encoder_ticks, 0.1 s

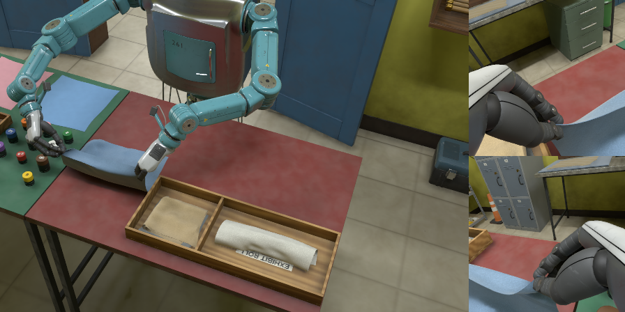R joints 78 37 -64 55 114 -48 8, 692 -190 874, -12 77 -63, 99 11 -6, 0, tips 15 44 123, 21 54 125, 4 54 125. L joints 89 24 -75 67 70 -54 47, 692 79 879, -9 -41 -91, -100 7 7, 0, tips 15 -39 125, 23 -50 126, 5 -49 126. Torso joints 210. Base. Camera 1621 640 2025, -68 -20 -70, -34 94 6
2941,2469,1319,2672,3349,1502,2140,0,15,44,123,21,54,125,4,54,125,3056,2326,1199,2814,2845,1433,2586,0,15,-39,125,23,-50,126,5,-49,126,210,0,0,2048

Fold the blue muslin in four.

2944,2424,1335,2589,3357,1487,2083,0,17,54,119,21,45,121,4,51,123,3047,2304,1202,2766,2843,1460,2554,0,17,-58,118,20,-37,120,5,-42,122,210,0,0,2048
